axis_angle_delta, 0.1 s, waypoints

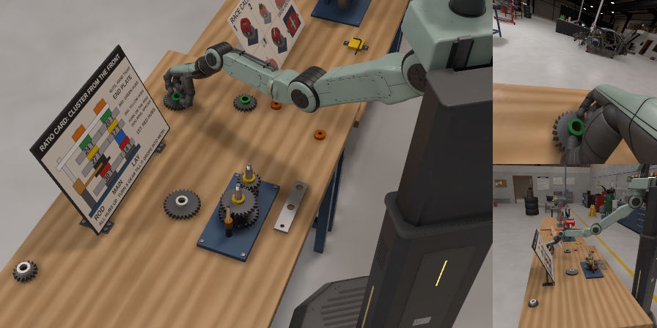R 674 520 12, -14 28 -95, 89 45 0, 25, tips 22 26 128, 22 87 130, 8 53 89, -13 49 79. Base. Camera -917 623 1464, 65 -14 -75, -20 -98 0

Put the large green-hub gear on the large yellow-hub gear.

position: -0.1 0.0 -0.6; rotation: -0.99 0.11 -0.11 0.5; gripper: 2.6; thumb: 0.0 0.0 0.1; index: 0.0 0.0 0.0; middle: 0.0 0.0 0.0; ring: 0.0 0.0 0.0
